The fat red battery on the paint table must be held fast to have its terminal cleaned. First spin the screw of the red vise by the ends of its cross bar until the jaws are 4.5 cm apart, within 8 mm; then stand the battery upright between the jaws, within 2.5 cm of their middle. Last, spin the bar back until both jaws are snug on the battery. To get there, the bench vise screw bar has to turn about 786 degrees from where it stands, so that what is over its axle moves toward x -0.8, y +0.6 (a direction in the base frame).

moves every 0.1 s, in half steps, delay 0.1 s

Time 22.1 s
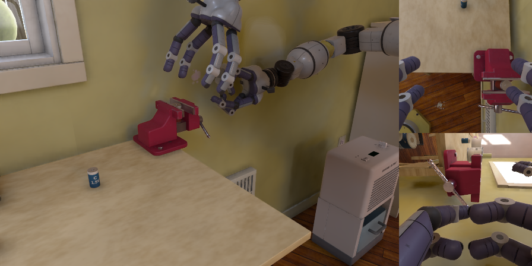C523 R514586538416516448488401491000t500499735i529518675m471518675r471482675e680547646 L495550478461589476441496580164t529595735i529406734m471406734r471594734e573475389

Rt517429511i500552558m500552558r500448558
Rt523405499i500578551m500578551r500422551
Rt520423490i500573525m500573525r500427525
hold
Rt505483494i500523498m500523498r500477498
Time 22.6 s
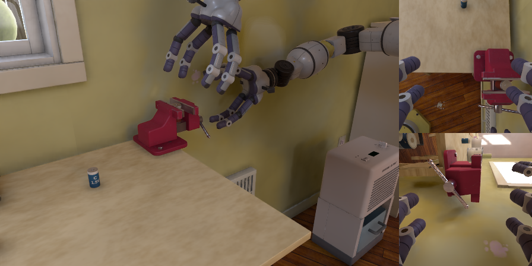C523 R514586538416516448488401491191t527389737i529605736m471605736r471395736e680547646 L494550478461589476441496580164t529595735i529406734m471406734r471594734e573475389

Rt502493497
Rt501496499
hold
Rt501500500
Rt500502500
